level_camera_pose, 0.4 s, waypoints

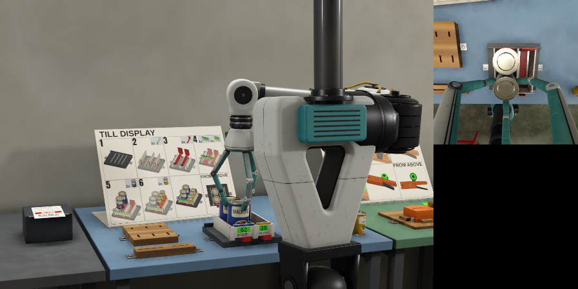R 66 375 1568, 0 100 1, 99 0 -15, 52, tips 0 -32 199, 28 17 199, -27 16 199. Base. Camera 1298, 0 14 99, 100 -2 0
R517594642500600501599500485052t500500500i500500500m500500500 B500500500

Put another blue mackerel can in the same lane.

R516595642500600501599501485037t500519495i474484491m527485491
